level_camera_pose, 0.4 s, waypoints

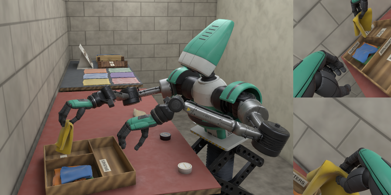R -332 437 1114, -51 81 -29, -70 -59 -40, 0, tips 16 39 123, 20 54 125, 4 54 125, -13 49 122, -27 51 109. L -56 445 936, -28 96 -1, 96 28 -4, 30, tips 15 -25 125, 21 -69 126, 4 -69 126, -13 -70 122, -28 -72 109. Base. Camera 641, 0 28 96, 100 0 0
R417609529449581471430441460000t500500500i500500500m500500500r500500500l500500500 L486611484472596499596528496030t500500500i500500500m500500500r500500500l500500500 B500500500

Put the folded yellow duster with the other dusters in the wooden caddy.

R414613509449583475425444465000t502521491i500489496m501493497 L498609478474596503595526486030i500499500
